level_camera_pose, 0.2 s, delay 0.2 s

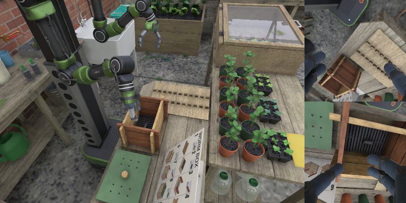R -102 622 543, 13 99 8, -3 -8 100, 40, tips 0 -29 145, 12 28 147, -12 28 147. L -44 561 1052, -18 92 -35, 92 28 27, 100, tips 0 59 146, 12 -58 147, -12 -58 147. Base. Camera 864, -3 71 70, 100 4 0
R474656386513599508497492600040t500500500i500500500m500500500 L489640513482592465592528527100t500500500i500500500m500500500 B500500500

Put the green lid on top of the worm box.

R466668360505600508484493599040
